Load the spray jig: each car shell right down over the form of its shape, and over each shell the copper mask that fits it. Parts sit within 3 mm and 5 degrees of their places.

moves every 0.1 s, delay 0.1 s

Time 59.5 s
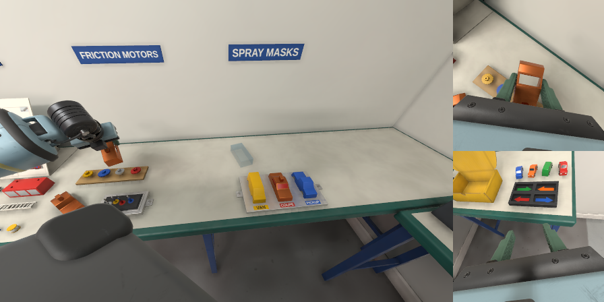C540 R642594155567567532543500410058e547608130 L388589364471579554589500546047e358554271 E530540

L546501492500532499500e498504492
L546500492500532499500e500503497
L546500492500533499500e500502499
L546501491500533500500
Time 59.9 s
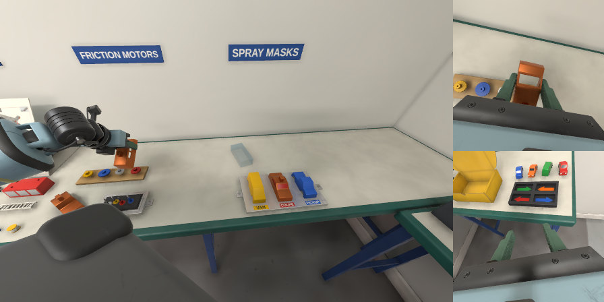C540 R642594155567567532543500410058e547608130 L408589361500579562600500499047e357555268 E530540

L546501490500532500500
L546500489500532500500
L545500489499532499500
L544501488499532499500e506497518
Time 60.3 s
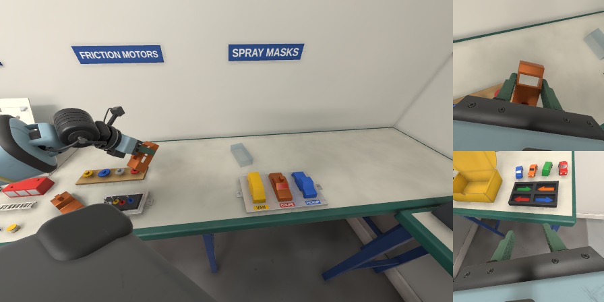C540 R642594155567567532543500410058e547608130 L428590356529579555588501452047e358553271 E530540

L544500488500532500500
L544500488501532500500
L543501487500533500500
L543500487500533500500
